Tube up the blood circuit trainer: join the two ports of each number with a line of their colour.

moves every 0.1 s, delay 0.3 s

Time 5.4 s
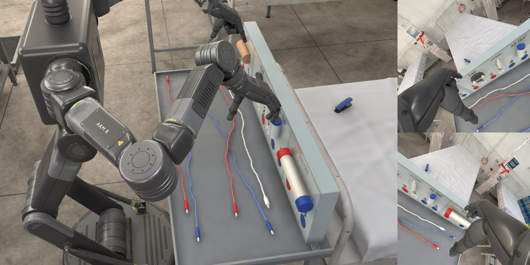C543 R536677452500600500599500514087t515488623i518605624m504574619r487582621l473593607e477650381 L525681551500600500401500486072t515512623i516395624m507456575r490460566l479461561e459647614

Rm501499494l500500482
Rm500500498r500501497
Rr500500498l501500498
R498500503502500500500
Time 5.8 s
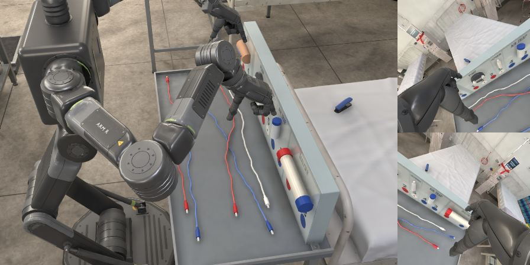C543 R536677452500600500599500514072t515488623i516605624m506543576r490540568l478539563e477650381 L525681551500600500401500486072t515512623i516395624m507456575r490460566l479461560e459647614

R498502506505501501500
R497504511508501501500
R496505515512502502500
R494505520516503503500
R492506523519504505500e495505495
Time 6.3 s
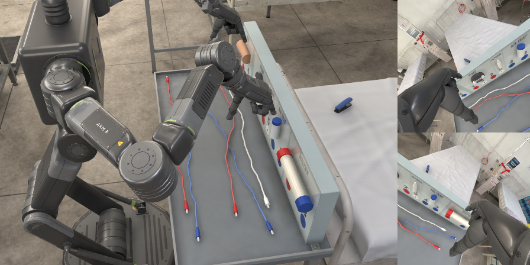C543 R536677454499600503599500514072t515488623i516605624m506544575r490540566l479539560e477650381 L525681551500600500401500486072t515512623i516395624m507456575r490460566l479461560e459647614

R490505527522505506500e495504496
R488504530526506508500e493508494
R487501532530507511500e493511495
R485500533533508514500e492512494
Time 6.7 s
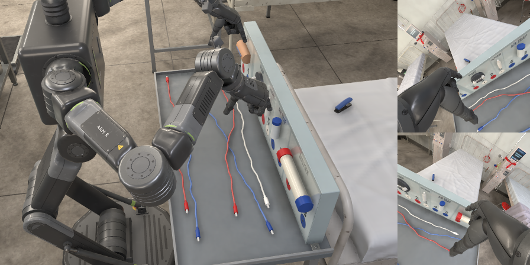C543 R534680462495597523599502511072t515488623i516605624m506544575r490540566l479539560e476653380 L525681551500600500401500486072t515512623i516395624m507456575r490460566l479461560e459647614

R484495533536509516500e491511494
R483491531538511519500e490512494
R484484527539511522500e489511493
R485480523541512525500e488511493
